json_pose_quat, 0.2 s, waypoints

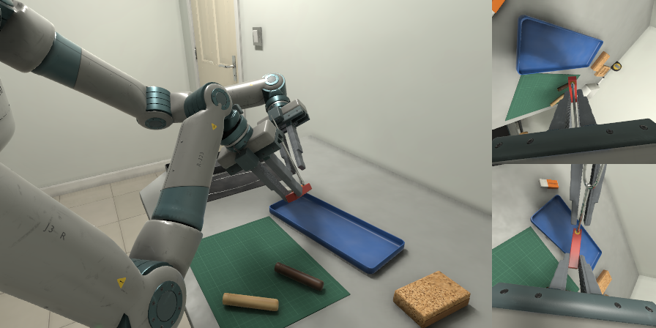R 600 33 130, 60 -10 -79, 63 -55 55, 21. L 650 108 148, -15 -82 -56, 70 -49 52, 16. Camera 320 -512 476, 29 86 -41, 94 -34 -6
{"right": {"position": [0.600, 0.033, 0.130], "rotation": [0.194, 0.841, 0.432, 0.259], "gripper": 0.021}, "left": {"position": [0.650, 0.108, 0.148], "rotation": [0.405, 0.828, 0.303, -0.241], "gripper": 0.016}}

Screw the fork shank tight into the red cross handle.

{"right": {"position": [0.600, 0.032, 0.130], "rotation": [0.194, 0.841, 0.432, 0.261], "gripper": 0.000}, "left": {"position": [0.647, 0.109, 0.147], "rotation": [0.452, 0.646, 0.542, -0.291]}}
